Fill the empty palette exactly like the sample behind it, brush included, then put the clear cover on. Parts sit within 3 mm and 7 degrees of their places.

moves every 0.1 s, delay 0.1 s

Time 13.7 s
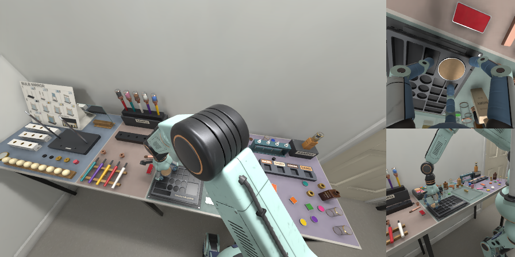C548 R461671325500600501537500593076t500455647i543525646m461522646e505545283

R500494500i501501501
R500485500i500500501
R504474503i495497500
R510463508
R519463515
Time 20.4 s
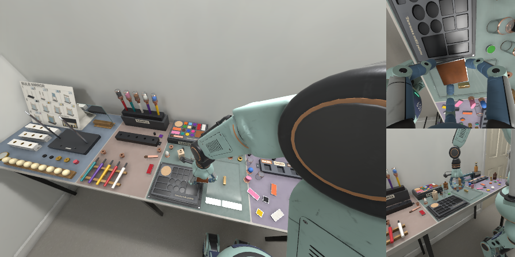C548 R506655307501600500578499562065t500460646i535520646m464520646e534520267

R471528481499506501500
R484528490499505501500
R495523497
R500513499
hold
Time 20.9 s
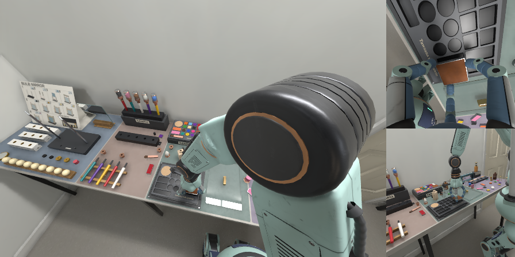C549 R496667300500600500583500555065t500460646i535520646m464520646e523527272

R500500500
hold
R500501501
R499503501
R499506501
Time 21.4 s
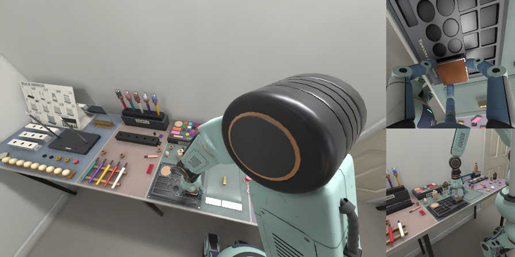C548 R496668301500600500583500555065t500460646i535520646m464520646e523527273

R499507501
R500507500
hold
hold
R500501500
hold
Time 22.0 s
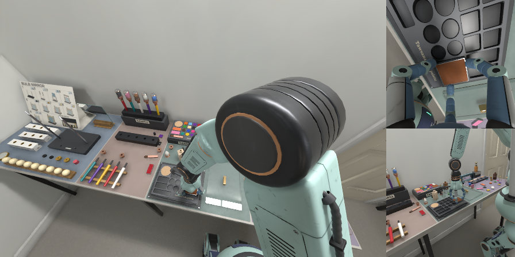C548 R495671301500600500583500555065t500460646i535520646m464520646e521529275

Rt500505499i495496499m506495499
Rt500502500i498499500m502498500
Rt500499500i501501500m499501500
Rt500497500i503502500m497502500
hold
Rt500498500
Rm497501500
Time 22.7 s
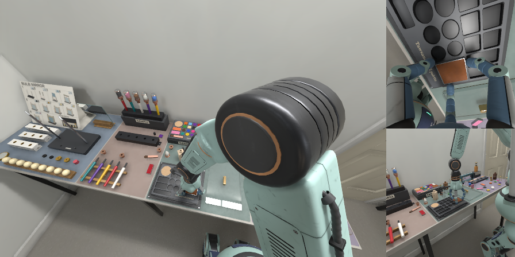C548 R495671301500600500583500555070t500457646i538521646m463521646e521529275

hold
Rm497501501
R500500500
R499499501m498501501
R495493504
R491487507
R487481510t500499500i501501500m501500500
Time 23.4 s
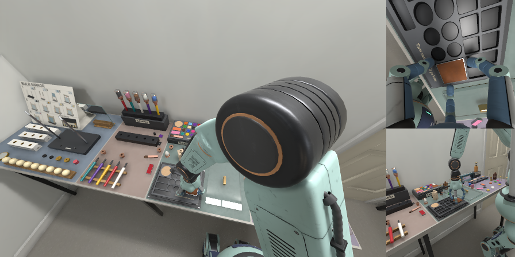C549 R495670302500600500583500555074t500456646i538521646m460522646e522529275

R486480511
R491487507
R497496502m500501500
hold
hold
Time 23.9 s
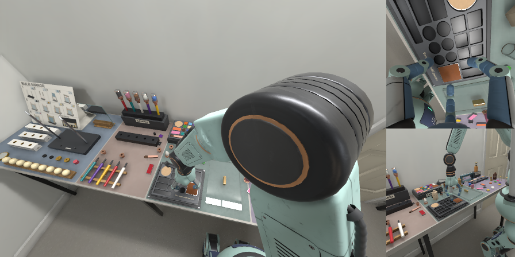C548 R490662306500600500583500555074t500455646i539522646m461523647e522527272

hold
Rt500494502i505503502m496503502
Rt500486503i515509503m485508503
Rt500470502i523514502m476514502
Rt500472499i524515499m474515498
Rt500480497i518511497
Rt500491497
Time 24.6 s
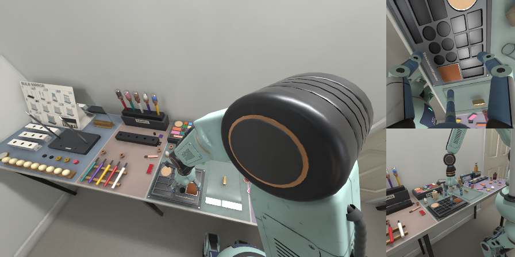C548 R490662306500600500583500555128t500427649i561535649m438536649e522527272

hold
hold
hold
R496498501t500506501i495497500m505497500
R491497503t500514500i489494500m510494500
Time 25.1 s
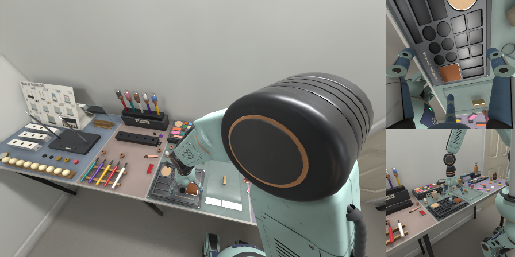C548 R490662306500600500583500555142t500418646i571541646m429541647e522527272

R486498504i490494500m510494500
R482499506t500509500i490494500m509495500
R478499507t500505500i490494500m509495500
R474499508t500504500i490494500m509495500
R472500509t500505500i490494500m509495500
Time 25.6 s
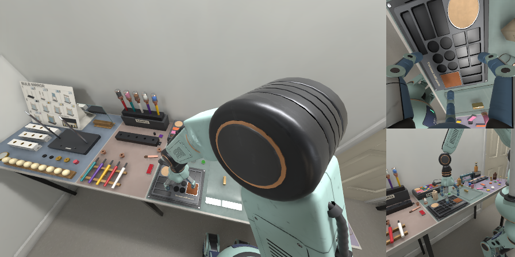C548 R481661308500600500583500555115t500434647i556532647m443533647e518529272

R472500509t500507500i490494500m509495500
R473500509500501500500t500508500i490494500m509495500
R473500510t500508500i490494498m510494500
R474500513t500508500i490494493m510494497
R475500514t500508500i490494489m510494492
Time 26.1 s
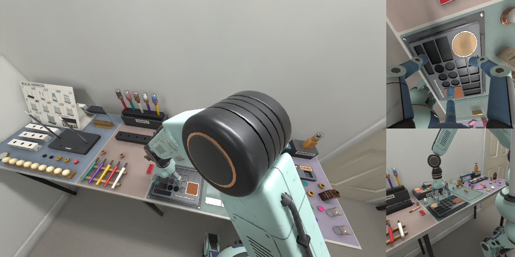C548 R466661314500600499584500554086t500444647i540523646m457525647e510535275

R476500515501501500500t500508500i489494488m510494488
R476500517t500511495i496498494m510494489
R477500519t500512491i496498496m504498494
R479501520500500501500t500512489i497498499m503498497
R481501521500501501500t500511491m503499499
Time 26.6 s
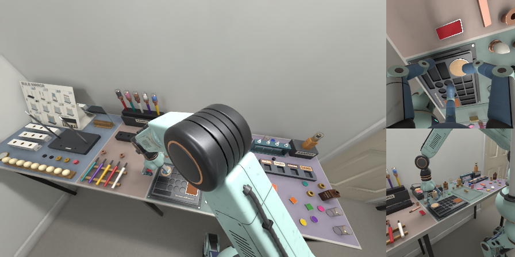C548 R453661323501600500584499554053t500460642i528516634m473516634e503543279

R481500523t500506499i498499499m503498498
R482500523t500497502m502499500
R484501524t500500498
R485502525t500502496
R485504524500501500500t500504497
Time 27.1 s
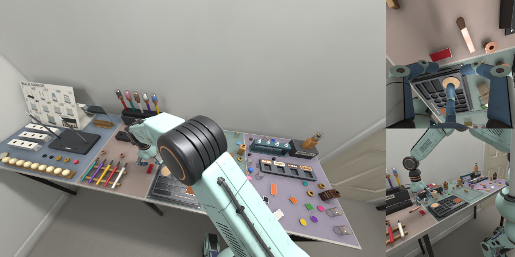C548 R443661336500600500585500553044t500467636i524514632m475514633e497554284

R485507523t500501499i498498499m503498498
R486509520t500501500i500500501m500500499
R490512515m499500500
R494514509i501501501
R497513505
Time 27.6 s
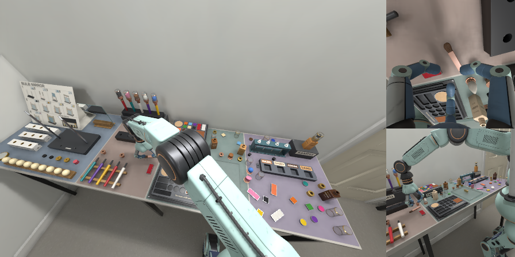C549 R436665347500600499585500552041t500471633i524514633m476514632e492571290

R499510502
R500505500
hold
hold
R501509500
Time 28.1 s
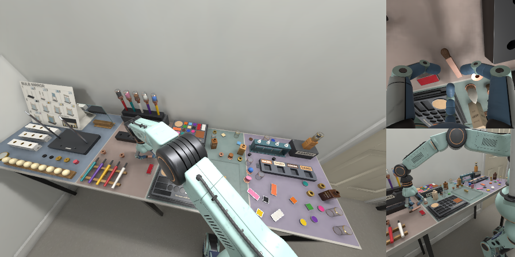C548 R435669348500600500585500552041t500471633i524514633m475514633e491575291

R501518500
R501520500500501500500
R501516500
R500509500
hold
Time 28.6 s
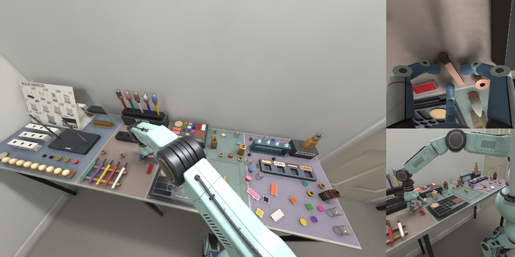C549 R436677348500600500586500551042t500471633i524514633m475514633e491579291

hold
hold
Rt500506500i495497500m504498500
hold
Rm504498500
Rt500503500i495497500m504498500
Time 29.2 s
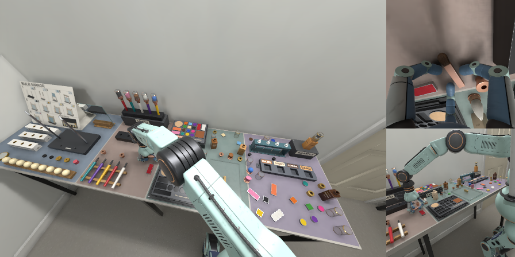C548 R436678348500600500586500551034t500475633i521512633m478513633e490579292

Rt500503500i495497500m504498500
Rt500503500i495497500m504498500
Rt500504500i495497500m504498500
Rt500504500i495497500m504498500
Rt500504499i500500499m505497500
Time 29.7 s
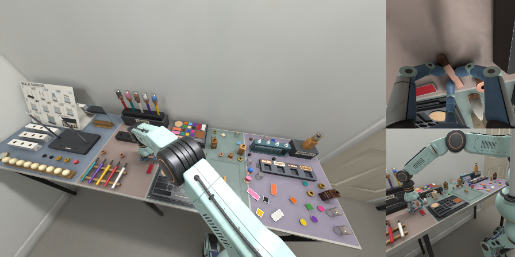C548 R436678348500600500586500551023t500480633i515509633m483510633e490579292

Rt500505499
Rt500500499m505497499
Rm505497499
Rm505498500
Rm505498500
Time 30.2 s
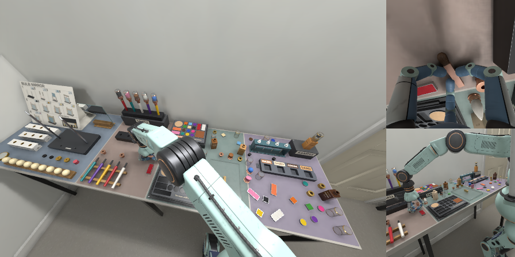C548 R436678348500600500586500551018t500482633i517509633m487506633e490579292

Rt500501500m502500499
Rt500503498i495498497m504499496
Rt500504498i494497497m505498496
hold
hold
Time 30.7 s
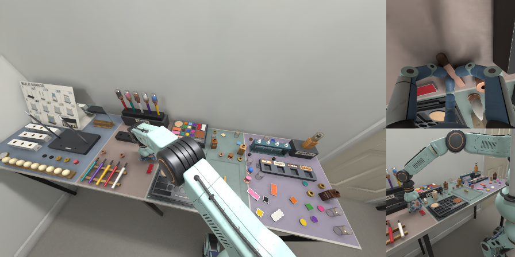C548 R436678348500600500586500551015t500483632i517509633m489505632e490579292

hold
hold
hold
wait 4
R500495500
R500486500
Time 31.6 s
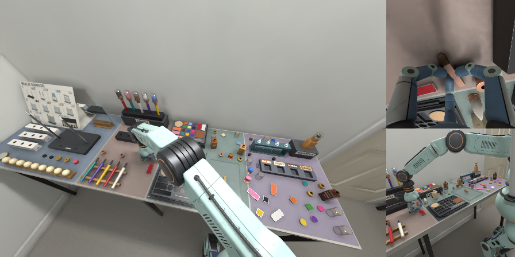C548 R436677348500600500586500551014t500484631i516509633m490503632e490579292

R504478492500501500500
R511472478500503500500
R517474466500504500500
R520482457500505500500
R522491453500506500500
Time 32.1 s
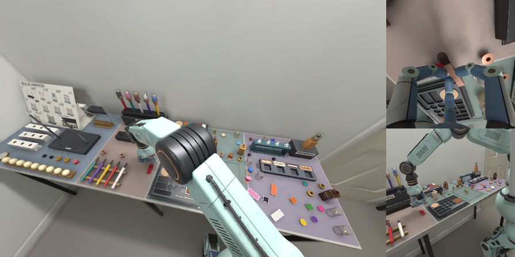C548 R441665337500600500588500547014t500485631i516509633m490502632e494561287

R524496451500506500500
R524499452499506499500
R524501451499507499500
R523504453499506499500
R522507454499505499500
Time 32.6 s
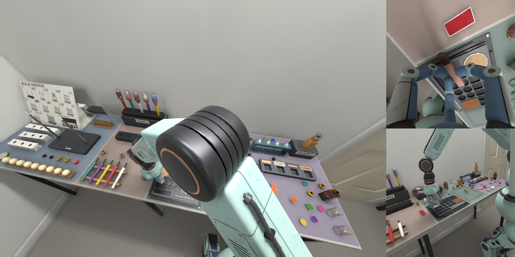C548 R453664310500600501593500536014t500485631i516509633m490502632e502540275

R518511462499504500500
R512516477
R505514490499501500500
R501507497
hold
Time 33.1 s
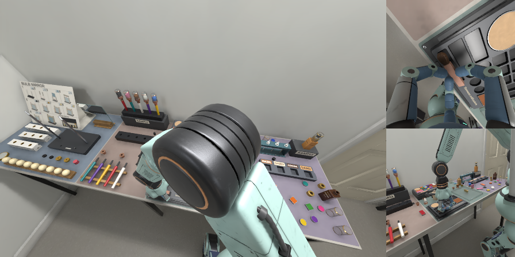C549 R460670296500600500595500532014t500485631i516509633m490502632e502536271

hold
R501504500500501500500
R502507500
R501508500
R500508500
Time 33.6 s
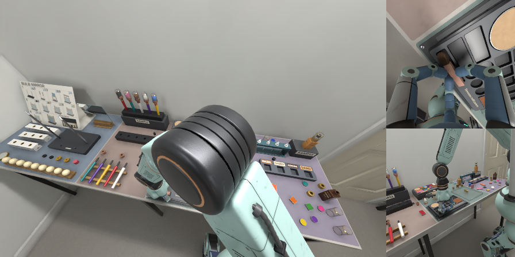C548 R460673296500600500595500531014t500485631i516509633m490502632e502537271

hold
hold
hold
Rt500499500i496498498m502502499
Rt500494501i501501499m495506500
Rt500489501i506504500m488510501
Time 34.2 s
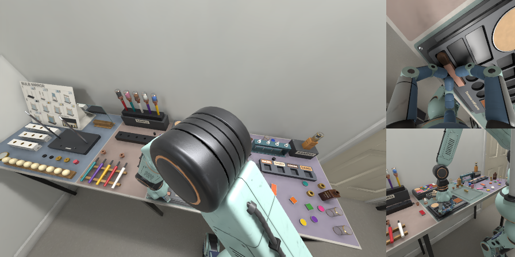C548 R460674296500600500595500531014t500484631i516509633m490503632e501539272

Rt500489501i509505500m486511501
Rt500492501
Ri504503500
Rt500499500
hold
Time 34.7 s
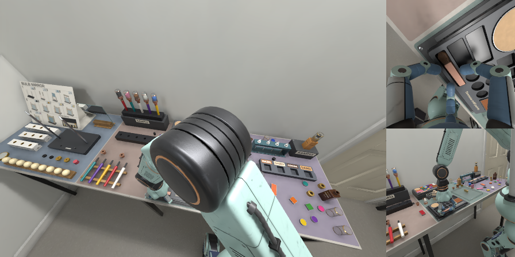C548 R460674296500600500595500531041t500471633i524514632m476514633e501539272

R501494500
R502485500
R511478501500501500500
R527477503500502500500
R541480505500502499500
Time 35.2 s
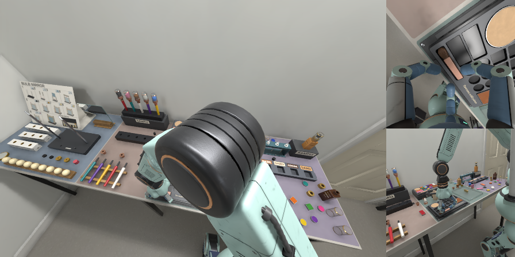C548 R462668296499600500595500530042t500471633i525514632m475515633e505534270

R549486506500503499500
R551492506500503500500
R552495506500503500500
R552497506500503499500
R553499506500503499500
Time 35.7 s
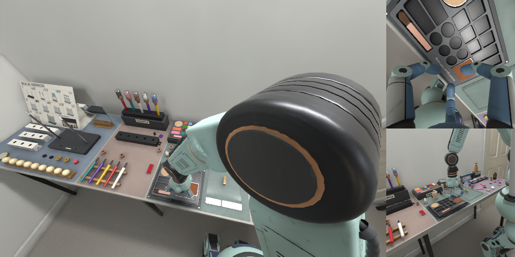C548 R488661299499600500597501525042t500471633i525515632m475515633e522525268

R552499506500503499500
R552500505500504499500
R551500503500504499500
R552500503500503499500
R552500502500503499500
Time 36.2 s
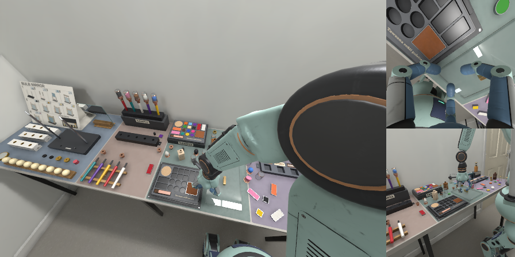C548 R517661301499600500598501519042t500471633i525515632m475515633e537521268

R553500501500504499500
R552500499500504499500
R552500498500504499500
R553499497500504499500
R553500496500504499500
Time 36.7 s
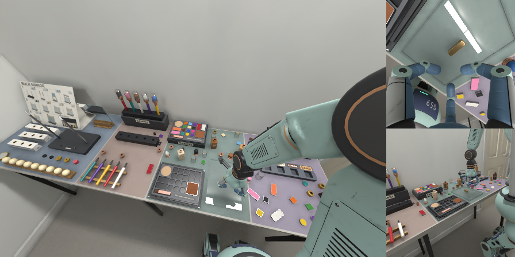C548 R546661300499600500599501512042t500471633i525515632m475515633e550519266

R553500495500503499500
R552500494500503499500
R553500493500504499500
R553501491500504499500
R552501491500503499500
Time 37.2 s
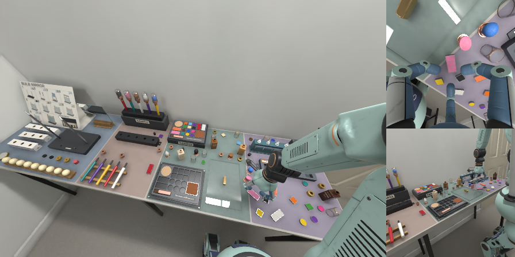C548 R575661297499600500600501505042t500471633i525515632m475515633e563519264

R552501491500503499500
R553502490499503499500
R552504491499503499500
R551507491500503499500
R548510491500502499500
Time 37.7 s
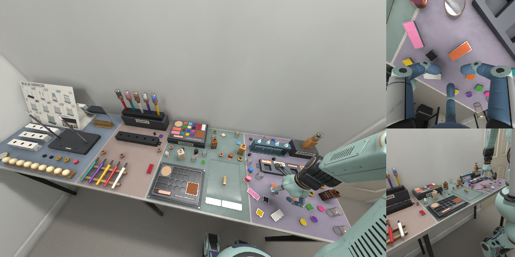C548 R604662290499600500600501498042t500471633i525515632m475515633e577522263

R539513493500502499500
R523517496
R510515499
hold
hold
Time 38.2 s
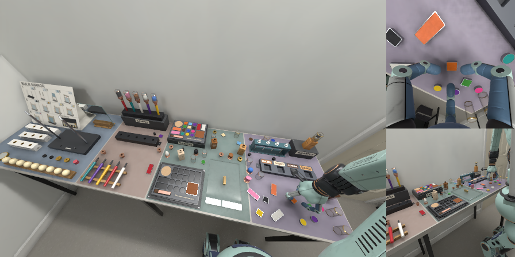C548 R621669287500600500600500495042t500471633i525515632m475515633e589529265

R499500500500500500500
hold
hold
R500509500
R501518500
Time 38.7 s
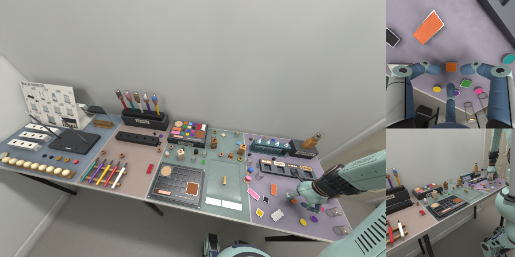C548 R621670287500600500600500495042t500471633i525515632m475515633e589529266

R501519501
R500516500
R500509500
hold
hold
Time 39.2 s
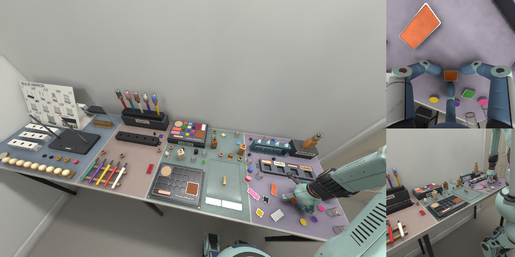C548 R621678287500600500600500496042t500471633i525515632m475515633e594534270

hold
Rt500512500i490494500m510494500
hold
Rt500501499i499499499m501499499
Rt500500498i498498497m502499497
Rt500501498i497498497
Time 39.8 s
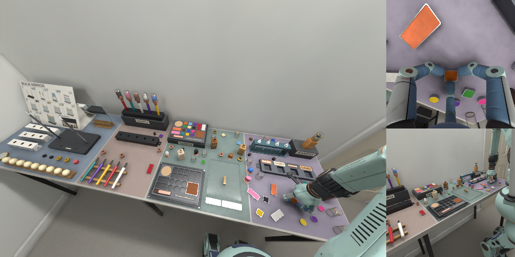C548 R621677287500600500600500495029t500478633i520512633m481511633e594534270

Rt500503499i496498498m504498498
Ri498499499m502499499
hold
hold
Ri497498499
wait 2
R500495500
R499486500500499500500
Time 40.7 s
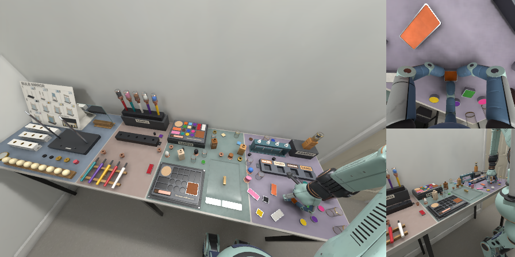C548 R621677287500600500600500495027t500479632i518511632m482511631e594534270

R491477502500498500500m503498499
R478471505500496500500i497498498
R465472509500494500500t500503499
R455479512500493500500
R449487513499493500500
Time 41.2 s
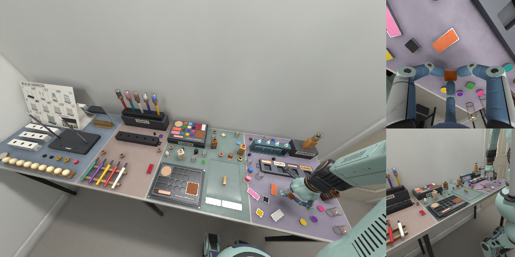C548 R610664290501600501600499503027t500479632i518511632m482511632e582525265

R448493513499492501500
R448496513500491501500
R447498513500491501500
R448499513500491501500
R447500514500491501500
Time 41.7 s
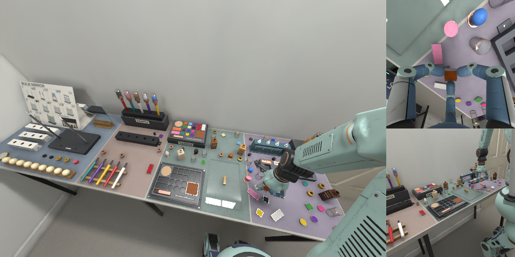C548 R581661298501600500598499519027t500479632i518511632m482511632e566520265

R446501514501490501500
R447501513501490501500
R447500513500490501500
R447500514500490501500
R447501515500490501500
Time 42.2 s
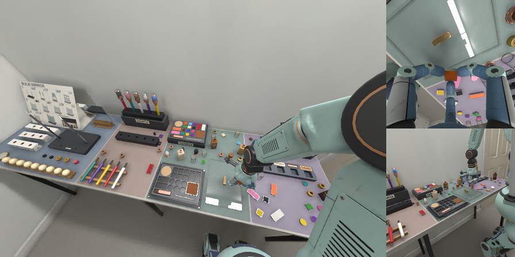C548 R552661305501600500593499537027t500479632i518511632m482511632e553520268

R446501514500490501500
R446501514500490501500
R447501514500490501500
R447501514500490501500
R447501513500490501500
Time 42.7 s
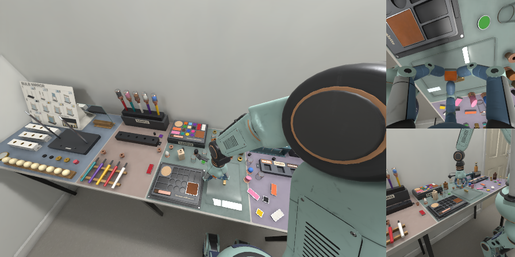C548 R522661313501600500584499554027t500479632i518511632m482511632e540523272

R447501514500491501500
R446501514500491501500
R447502513500492501500
R447504513500492501500
R448508513500492501500
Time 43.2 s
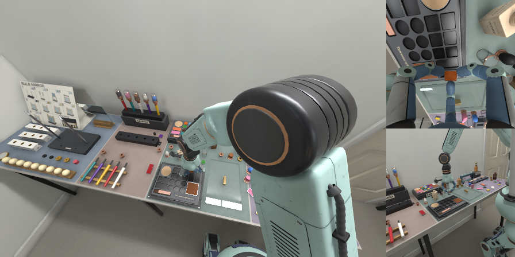C548 R493662321501600500574499567027t500479632i518511632m482511632e525530277

R451512513500493501500
R461515510500495501500
R479519506501497501500
R492516502501498501500
R498507500
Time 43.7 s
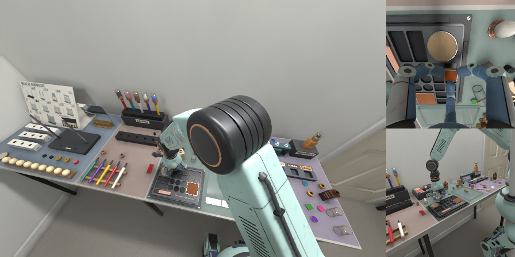C549 R473669327501600500567500574027t500479632i518511632m482511632e512541283

R500501500
hold
hold
R502504501
R503508501
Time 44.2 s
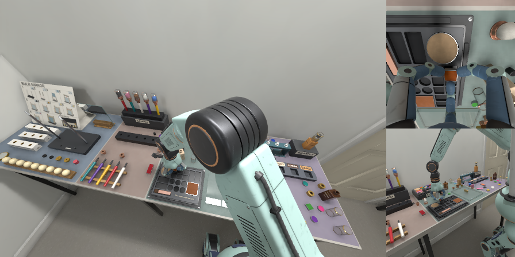C548 R473670327500600500566500575027t500479632i518511632m482511632e511542284

R502509500
R500508500500499500500
R500505500t500503498i497497498m503499499
hold
hold
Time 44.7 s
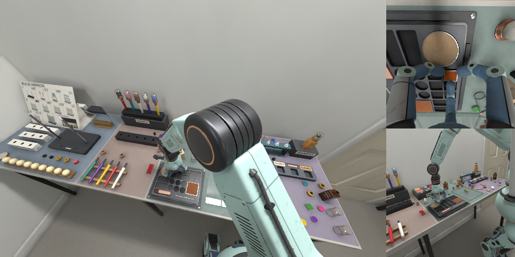C548 R474674327500600500566500575027t500479632i519511632m482510631e510545286

hold
Rt500502499i498499499m501500500
Rt500500501i499500500m500500499
Rt500498500i502501500m498501500
Rt500495500i504502500m496502500
hold
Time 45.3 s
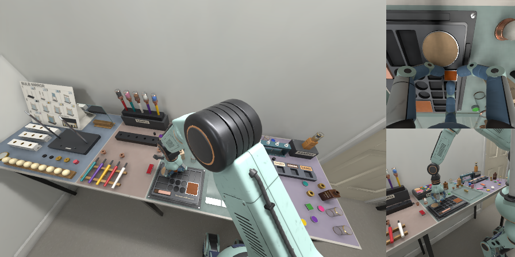C548 R474674327500600500566500575027t500478633i519511632m482511631e510545286

Rt500496500m496502501
Ri502501501
hold
Ri501501500
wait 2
R500499500
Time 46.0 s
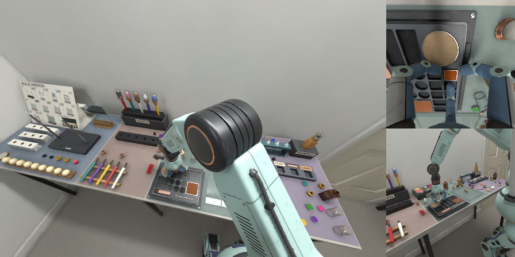C548 R474674327500600500566500575038t500473632i523513632m477513632e510545286

R500494500
R500485500500501500500
R503473501500502500500
R509463504500505500500
R520461509500507500500
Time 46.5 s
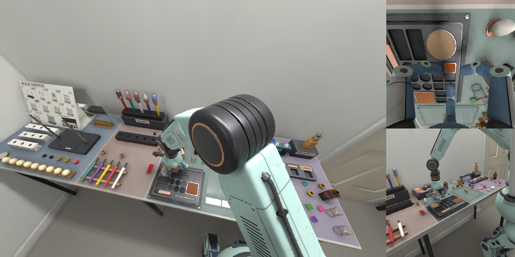C549 R475665327500600501568500574038t500473633i524514632m477513632e513540283

R531467515500508500500
R539475519500509500500
R544483520500509500500
R547490521500510500500
R547494522500510500500
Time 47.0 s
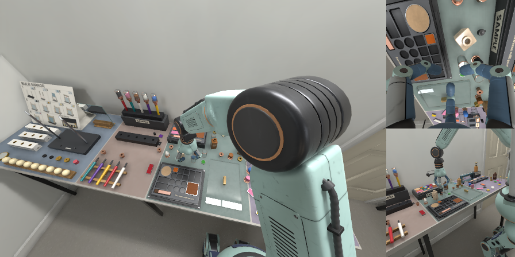C548 R495651336499600501579500561038t500473633i524514632m477513632e526531279

R548496522500510500500
R548498522500511500500
R548500522501511500500
R548501522501511500500
R547500522500511500500
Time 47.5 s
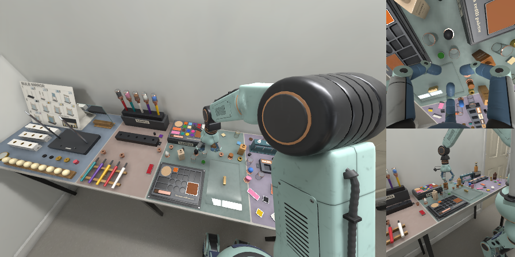C548 R521649348498600501590501544038t500473633i524514632m477513632e538531282

R547500522500511500500
R547501522501511500500
R548501522501511500500
R547503522500511500500
R547506522500510500500
